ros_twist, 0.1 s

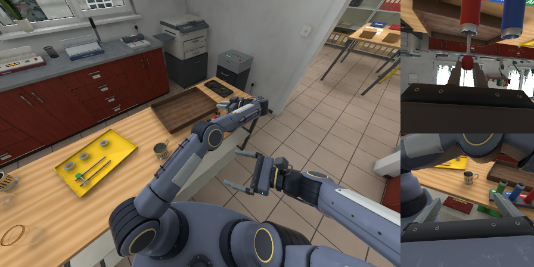R 270 -76 242, 31 88 -36, 95 -29 12, 110. L 664 -15 199, 47 78 -41, -86 52 0, 23. Base. Camera 48 10 686, 62 9 -78, 15 -99 0

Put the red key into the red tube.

right_twist: {linear: {x: 0.000, y: 0.000, z: 0.000}, angular: {x: 0.00, y: 0.00, z: 0.00}}
right_gripper: {position: 0.110}
left_twist: {linear: {x: -0.001, y: -0.002, z: -0.110}, angular: {x: 0.00, y: 0.00, z: 0.00}}
left_gripper: {position: 0.000}
cmd_vel: {linear: {x: 0.000, y: 0.000}, angular: {z: 0.00}}
